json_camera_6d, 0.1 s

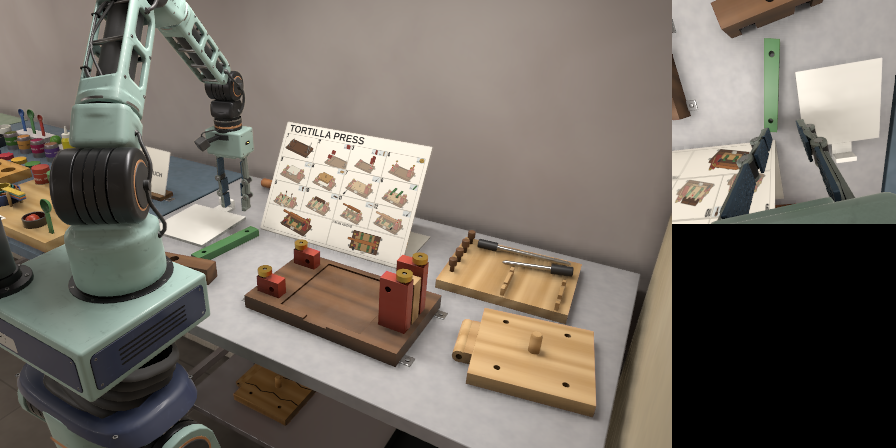R -248 -60 1332, 1 89 45, -93 -17 34, 45. Base. Camera 1500, 0 -89 -45
{"arm": {"position": [-0.248, -0.060, 1.332], "rotation": [-0.377, 0.420, -0.825, -0.926, -0.166, 0.339], "gripper": 0.045}, "base": [0.000, 0.000, 0.000]}

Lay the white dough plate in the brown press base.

{"arm": {"position": [-0.259, -0.072, 1.362], "rotation": [-0.080, 0.458, -0.885, -0.997, -0.037, 0.071], "gripper": 0.045}, "base": [0.000, 0.000, 0.000]}
